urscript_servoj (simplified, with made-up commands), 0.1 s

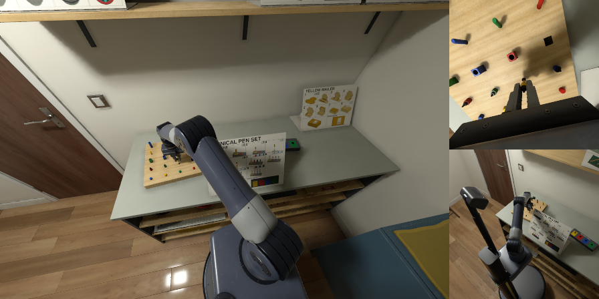R joints -32 68 49 0 64 30, 582 325 898, 0 0 -100, 4 -100 0, 12. Torso joints 576. Base. Head -9 49. Camera 18 142 1598, 64 -11 -76, -16 -99 0
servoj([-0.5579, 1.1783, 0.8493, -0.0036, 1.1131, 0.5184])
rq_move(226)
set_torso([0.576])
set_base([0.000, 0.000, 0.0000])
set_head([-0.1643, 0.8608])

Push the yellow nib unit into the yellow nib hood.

servoj([-0.5235, 1.1525, 0.8287, -0.0031, 1.1610, 0.4839])
rq_move(255)
set_base([0.000, 0.000, 0.0006])
